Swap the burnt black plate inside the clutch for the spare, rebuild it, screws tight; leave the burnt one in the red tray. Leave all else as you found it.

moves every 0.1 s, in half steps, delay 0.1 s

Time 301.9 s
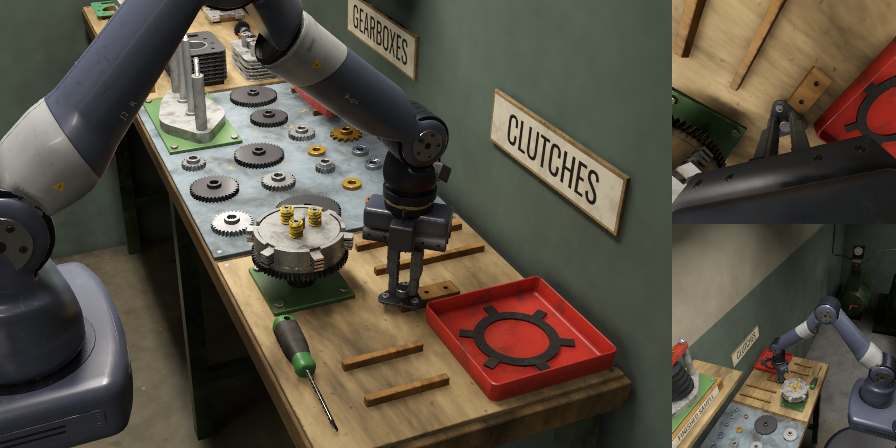C530 R525672500499600500596501473017e471554476

R498456498
R498440500500504500500
R494430501500510500500
R481412505500522500500
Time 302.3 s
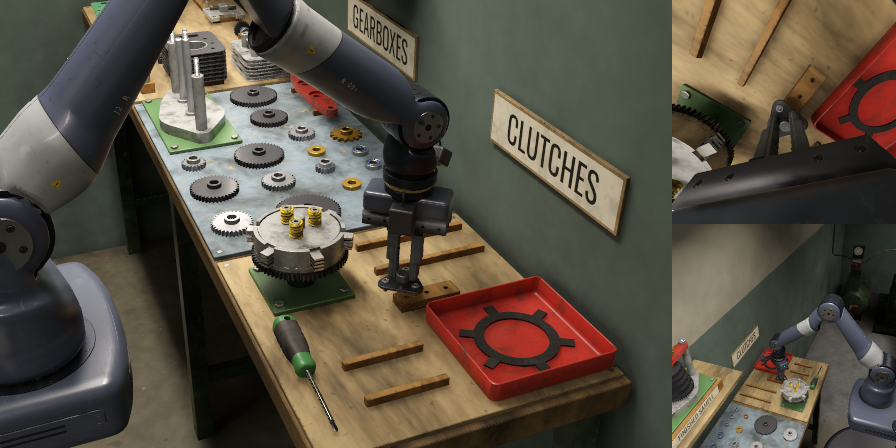C530 R525664500499600500596500472017e467550475

R462396510500536500500
R436402519498550500500
R414422528498558500500
R402452530500562500500
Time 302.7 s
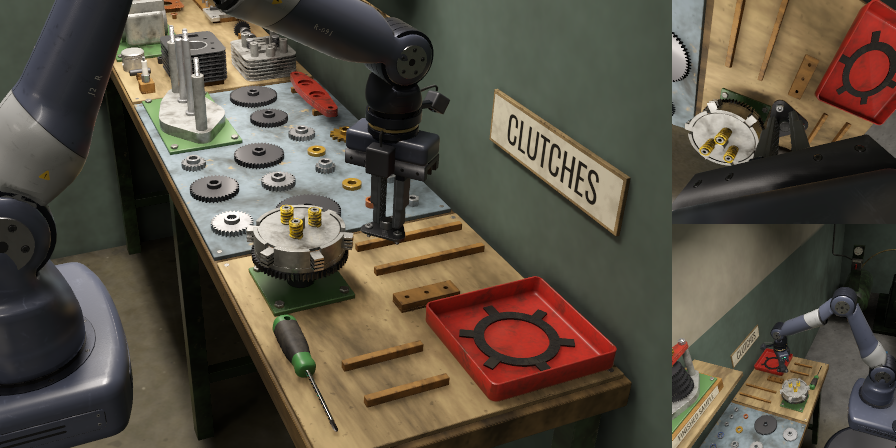C530 R517644503500600500585500448017e454539471

R400476529500562500500
R412496525500556500500
R427508522500550500500
R457518513500536500500
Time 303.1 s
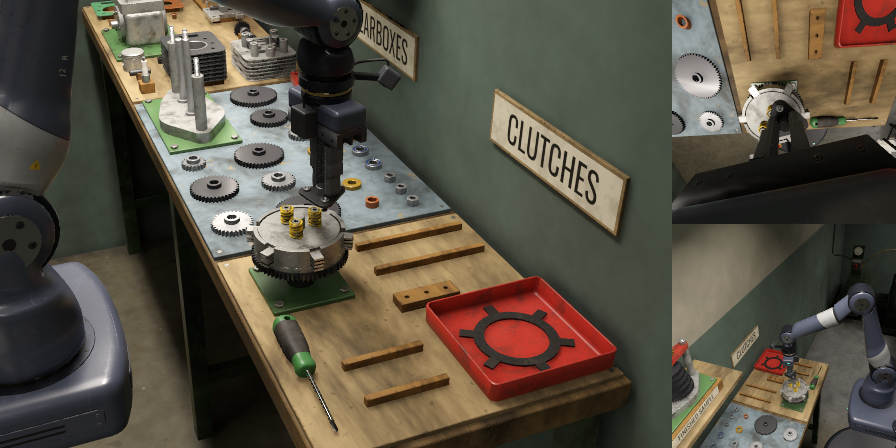C530 R496638509500600500554500416017e438532470

R483522503500522500500
R496514499
hold
hold
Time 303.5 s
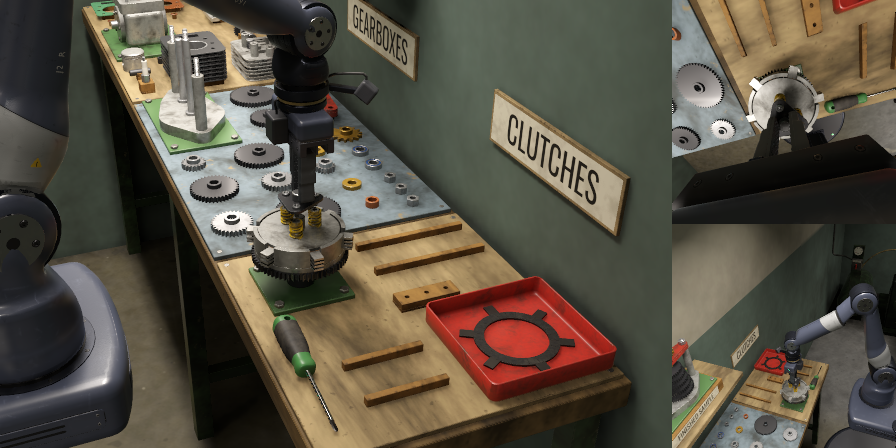C530 R490642511500600500537500407017e437532470

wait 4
R500500500502502500500
R500502500502504500500
R500504500
R498504500
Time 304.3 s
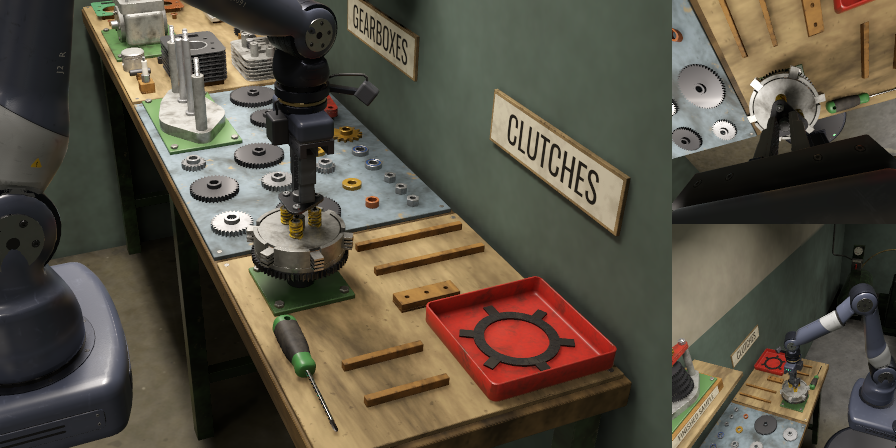C530 R490642511500600500536500407017e437532471

R498506498
R498506498
hold
hold
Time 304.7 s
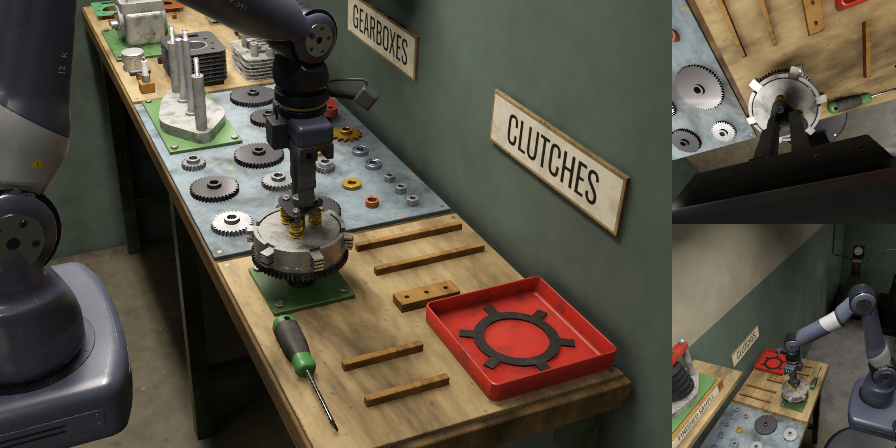C530 R490644511500600500536500407017e438533471

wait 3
R500492498
R500486498
R500488498
hold
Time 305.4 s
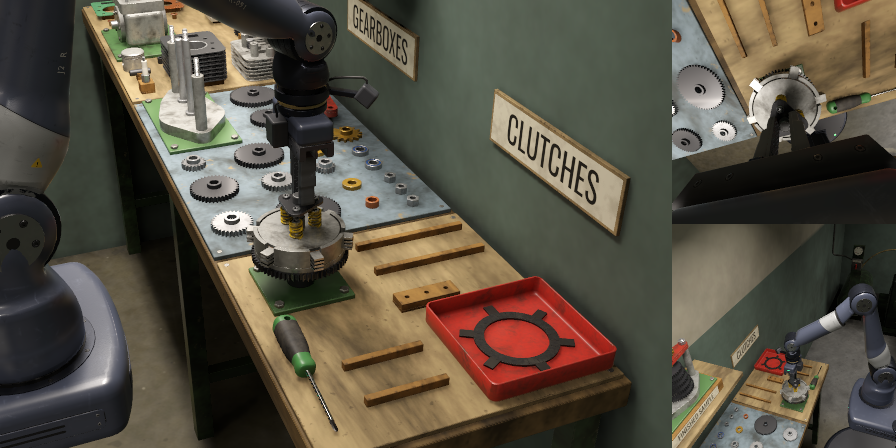C530 R490642511500600500536500407017e437532471

hold
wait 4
R498498500
R498500500500502502500
R498502500
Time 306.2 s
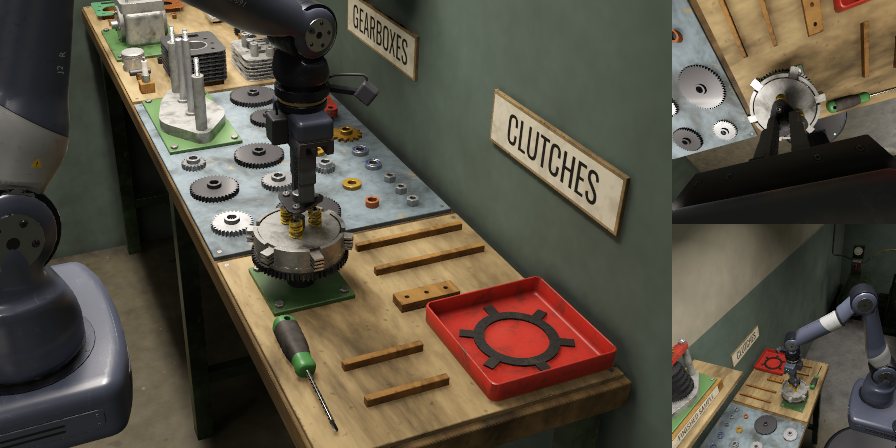C530 R490642511500600500536500407017e437532470

R500504500
R500506498
R500506498
hold
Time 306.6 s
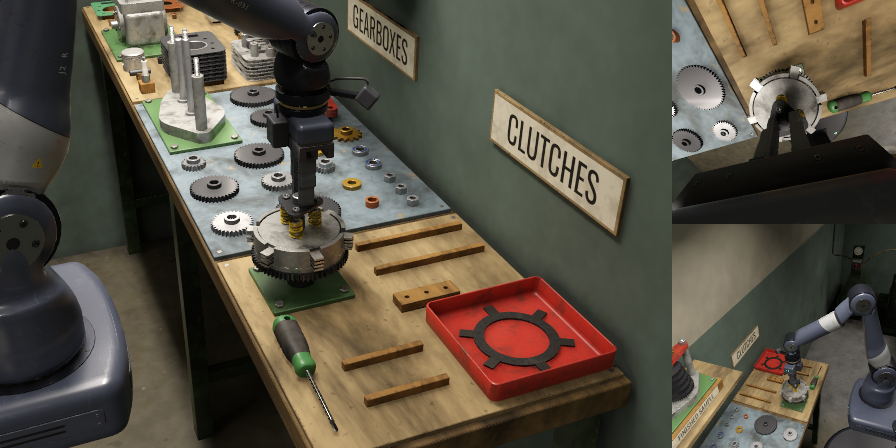C530 R490643511499600500535501406017e438533471

hold
hold
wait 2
R498502498
R498506498
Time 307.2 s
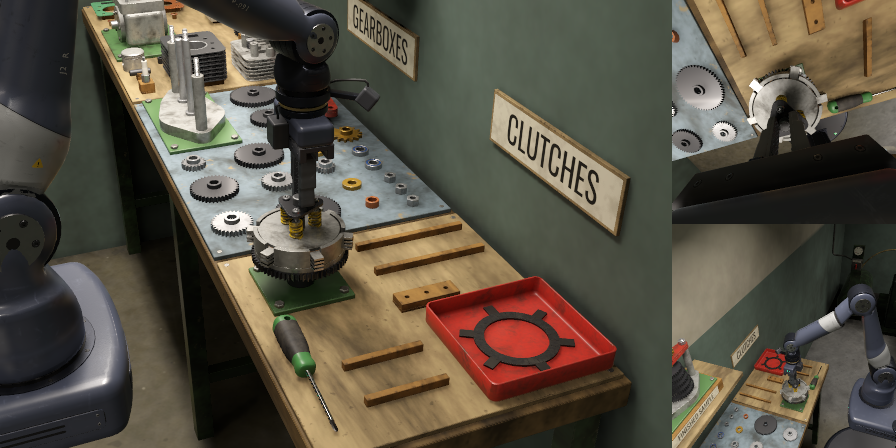C530 R490644511499600500535501406017e438533471

R498508498
R500506500
hold
hold
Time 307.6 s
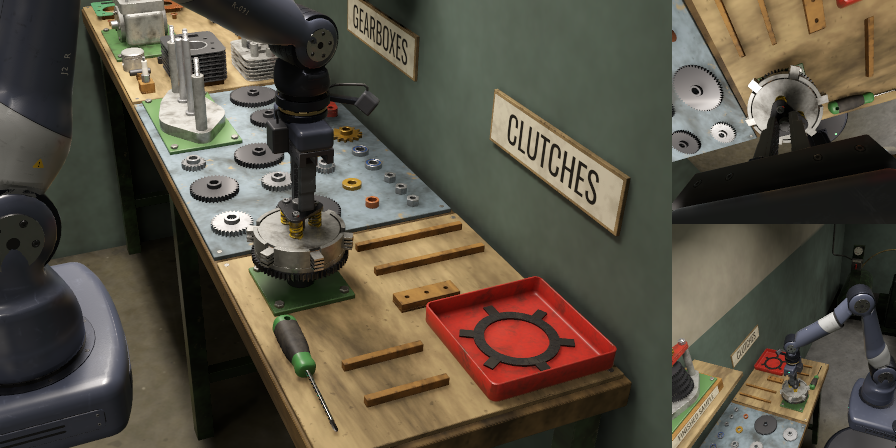C530 R490645511499600500535500406017e439533472

R498500498500500498510
hold
hold
R500498498
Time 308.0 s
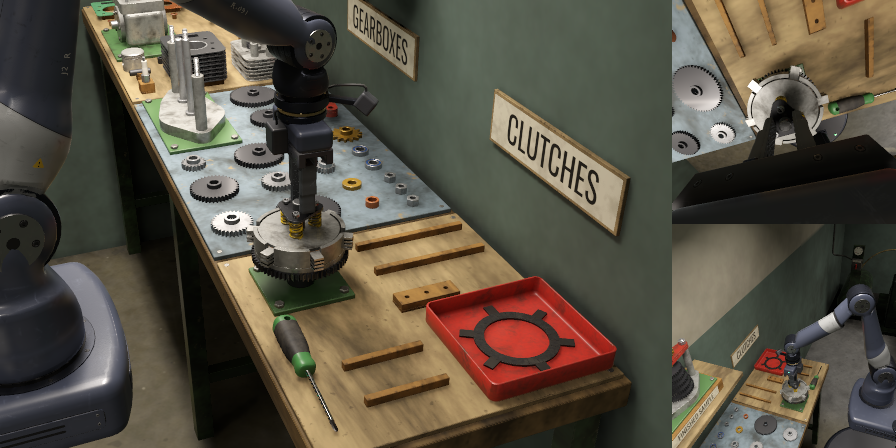C530 R490645511500600500535500406027e439533472

hold
hold
R500480500
R500462500500498500500
R500464498500482500500
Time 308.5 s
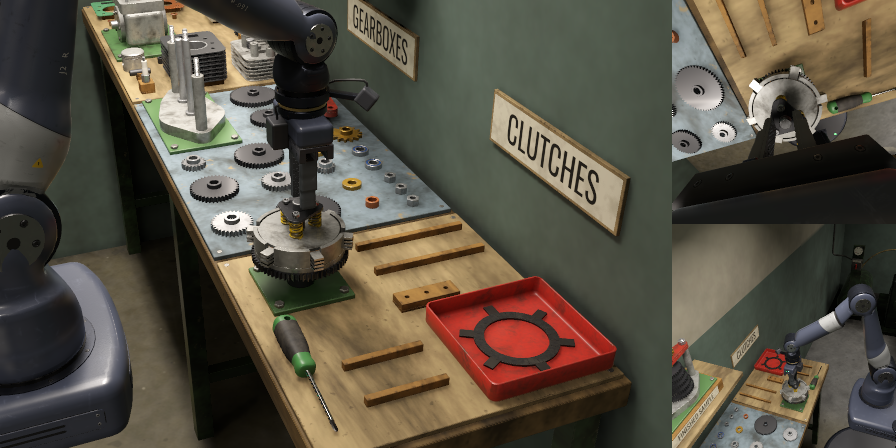C530 R490642511500600500535500407027e438533471

R499476492500460502525
R496484467500436502500
R492490440502420500500
R490496419502412500500
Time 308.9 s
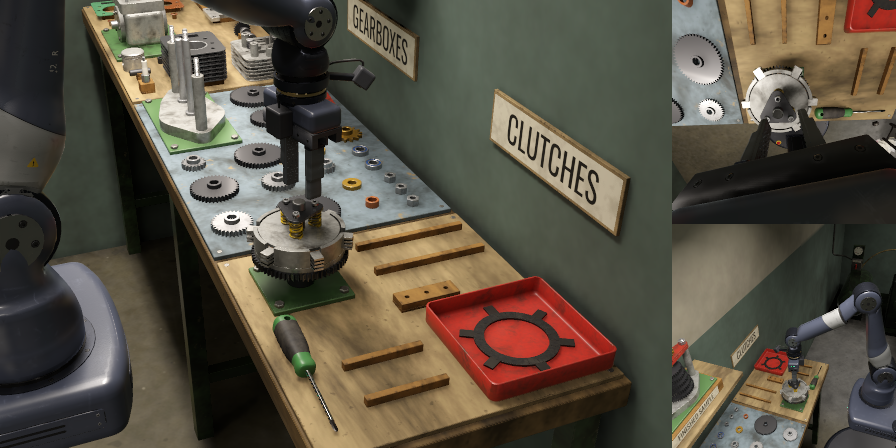C530 R490638509499600500560500420041e435531468

R489502411502408500500
R489518409500406502500
R488536415500408500500
R490564429500418500500
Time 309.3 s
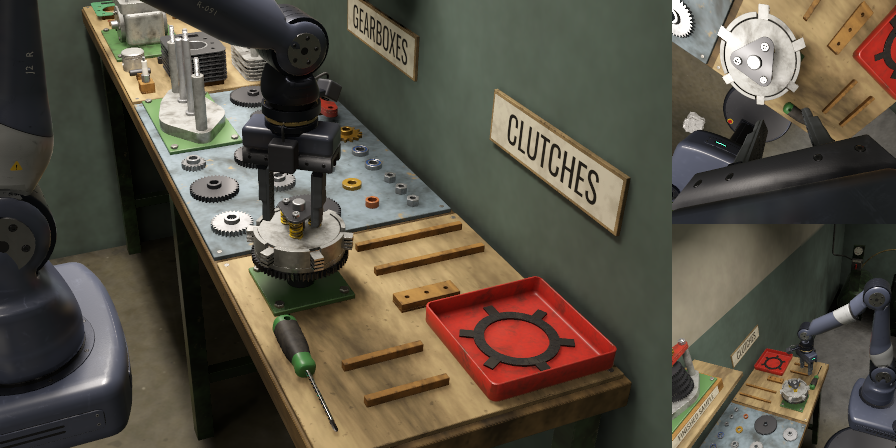C530 R487640488499600500599501485052e430528460

R491586444500430500500
R494592464500450500500
R497580483500470500500
R499558494500484500500
